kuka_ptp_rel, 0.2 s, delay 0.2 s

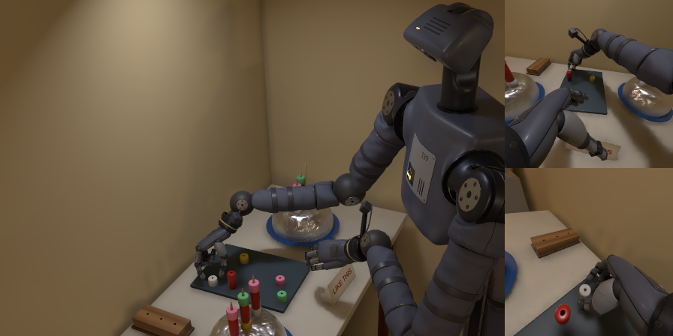R joints 18 20 -3 72 44 -53 1, 605 -276 850, 3 41 -91, 100 -7 0, 22, tips 15 21 124, 15 73 125, 6 44 75, -10 40 66, -21 39 60. L joints 22 11 -87 111 -11 -58 100, 271 -198 926, -14 -65 -75, -98 22 0, 96, tips 15 12 123, 21 -106 124, 4 -106 125, -13 -107 122, -28 -104 102. Torso joints 827. Camera 559 1065 1907, -6 -88 -48, -99 11 -7

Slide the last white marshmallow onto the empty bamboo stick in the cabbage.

R: PTP_REL {A1 0.10, A2 -0.13, A3 -0.07, A4 -0.73, A5 0.21, A6 0.49, A7 -0.49}
R: GRIP(14.7)
R: SET_thumb({thumb_x 0.0, thumb_y 2.1, thumb_z 0.0})
R: SET_index({index_x 0.1, index_y -3.2, index_z 0.1})
